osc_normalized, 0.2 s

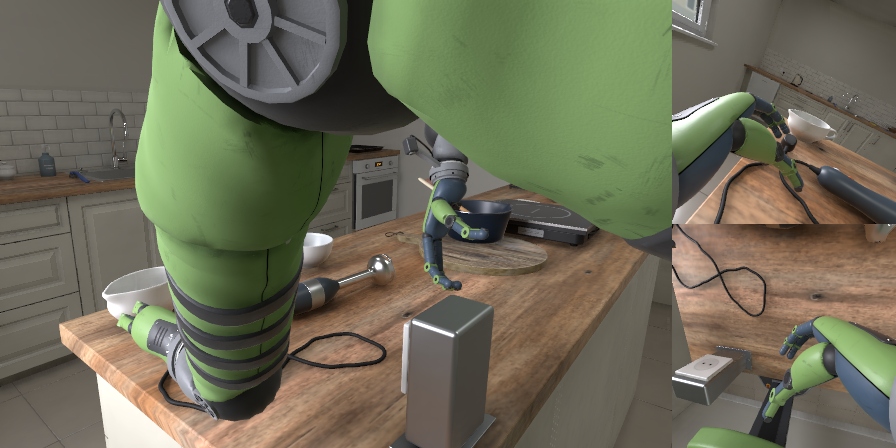R 606 -136 147, -74 54 -39, 44 -4 -90, 84, tips 15 -9 143, 23 90 144, 6 90 144. L 856 182 65, 63 -62 -47, -77 -58 -27, 70, tips 15 2 145, 23 -83 144, 6 -83 144. Camera 320 489 363, 64 -73 -24, -75 -66 0

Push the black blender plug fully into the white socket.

[-0.243, 0.145, -0.049, 0.067, 0.214, -0.004, -0.42, 0.000, 0.000, 0.000, 0.000, 0.000, 0.000, 0.000, 0.000, 0.000, 0.141, 0.089, -0.040, -0.113, -0.094, 0.164, -0.19, 0.000, 0.000, 0.000, 0.000, 0.000, 0.000, 0.000, 0.000, 0.000]
